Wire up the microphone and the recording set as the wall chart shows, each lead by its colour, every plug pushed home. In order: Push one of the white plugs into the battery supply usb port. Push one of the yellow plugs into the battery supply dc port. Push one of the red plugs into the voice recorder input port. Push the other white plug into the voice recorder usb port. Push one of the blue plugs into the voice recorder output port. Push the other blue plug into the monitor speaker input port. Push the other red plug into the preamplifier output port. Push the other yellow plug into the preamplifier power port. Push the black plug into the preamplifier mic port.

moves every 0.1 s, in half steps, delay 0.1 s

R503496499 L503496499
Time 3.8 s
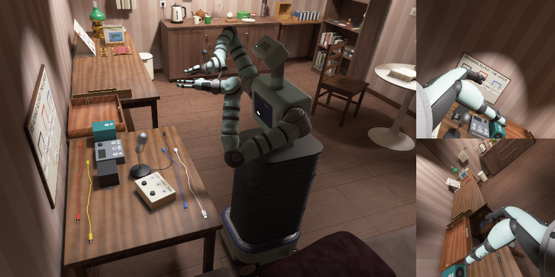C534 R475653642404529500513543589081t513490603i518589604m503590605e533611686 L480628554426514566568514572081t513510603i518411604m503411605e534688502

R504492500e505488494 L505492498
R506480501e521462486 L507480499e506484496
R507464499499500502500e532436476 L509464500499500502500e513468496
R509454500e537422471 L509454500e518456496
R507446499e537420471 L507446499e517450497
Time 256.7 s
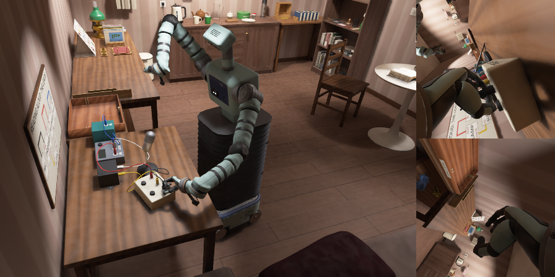C534 R423668680512544589401496515016t514520591i514559592m505536562e449600694 L456732498411543487517506402008t514476590i515448592m505462553e542706537

Lt499505500i498491500m500500505
Li499496500m500500505
Lm500500505
Lm500500503
Lm500500503
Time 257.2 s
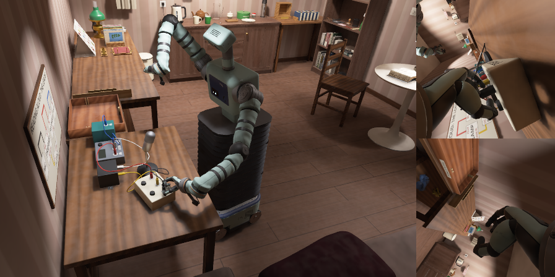C534 R423668680512544589401496515016t514520591i514559592m505536562e449600694 L456732498411543487517506402018t513482591i514440591m505463559e542706537

Lm500500503
L501498503m499500504
L507496504m499500504
L517492506m500500505
L530484508
L545472509m500500499
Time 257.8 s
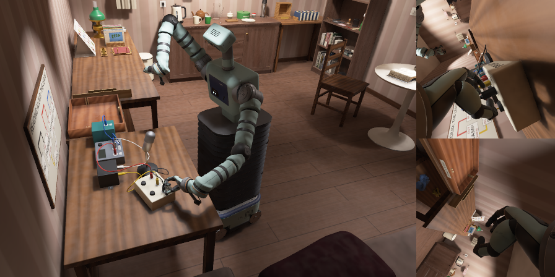C534 R422669680512544589401496515016t514520591i514559592m505536562e449600694 L458731499411543487517506402018t513482591i514440591m505463564e545706537

L555452512m500500498
L557436515
L559428521e572488491
L561426526e573482492
L560426532
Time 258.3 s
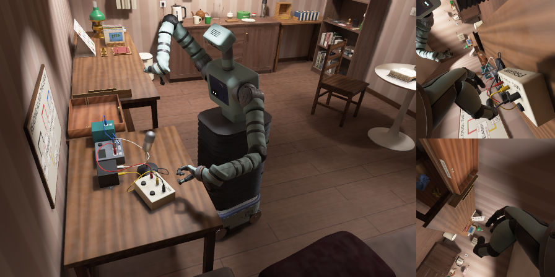C534 R423668680512544589401496515016t514520591i514559592m505536562e449600694 L475715503411544486518506402018t513482591i514440591m505463563e568706535

L559426534
L558430536
L555434534
L541450525
L525466517
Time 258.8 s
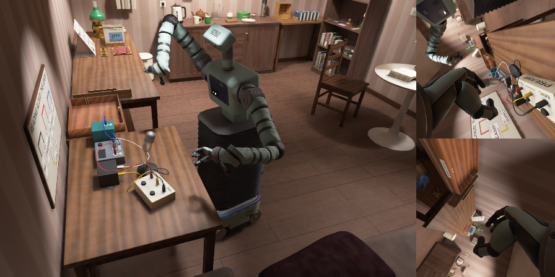C534 R423668680512544589401496515016t514520591i514559592m505536562e449600694 L489699511411543487518506402018t513482591i514440591m505463563e583701536

L512482508
hold
L501496503
hold
hold
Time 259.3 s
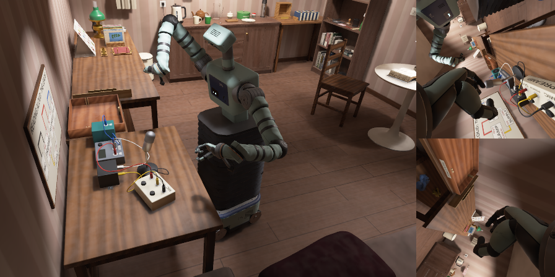C534 R422668680512544589401496515016t514520591i514559592m505536562e449600694 L492696512411543487517506402018t513482591i514440591m505463563e586700537

hold
hold
hold
hold
hold
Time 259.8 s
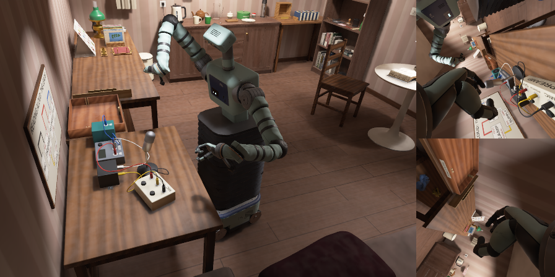C534 R423668680512544589401496515016t514520591i514559592m505536562e449600694 L492696512411543487517506402018t513482591i514440591m505463563e586700537

done
